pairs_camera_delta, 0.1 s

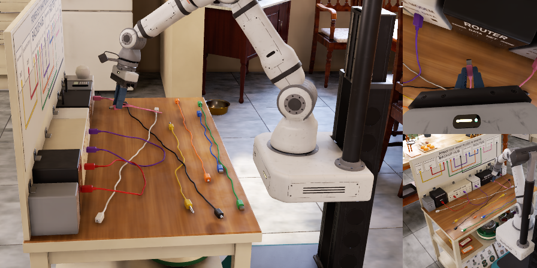R -280 -101 1927, -25 94 23, -52 -33 79, 14. Base. Camera 1471, 3 -93 -37

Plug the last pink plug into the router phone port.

position x=-19 y=-9 z=+19 rotation rx=+0.0 ry=+9.2 rz=+4.1 grip=-14 | base forward=+0 left=+0 turn_left=+0.0
